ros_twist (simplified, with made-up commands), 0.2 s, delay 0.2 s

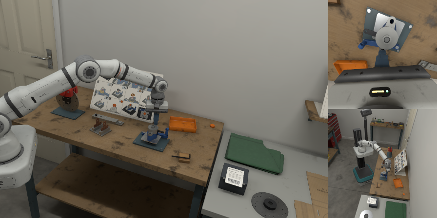R 758 156 102, 2 0 -100, -98 22 -2, 0. Base. Camera 379 -1023 852, 29 83 -47, 95 -28 10

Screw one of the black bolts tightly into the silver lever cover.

twist: {linear: {x: 0.006, y: -0.004, z: 0.000}, angular: {x: -0.01, y: -0.01, z: -1.70}}
gripper: {position: 0.000}
cmd_vel: {linear: {x: 0.000, y: 0.000}, angular: {z: 0.00}}
